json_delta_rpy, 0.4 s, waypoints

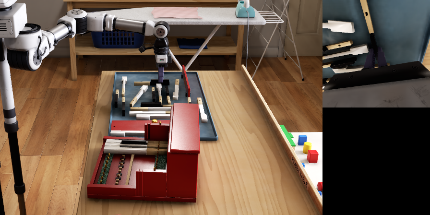R 761 296 35, 0 0 -100, -1 100 0, 10. Base. Camera 654 -1842 843, 5 91 -40, 100 -5 1

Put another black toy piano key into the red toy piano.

{"arm": {"position": {"x": -2.0, "y": -8.8, "z": 23.2}, "grip": 0.06}}
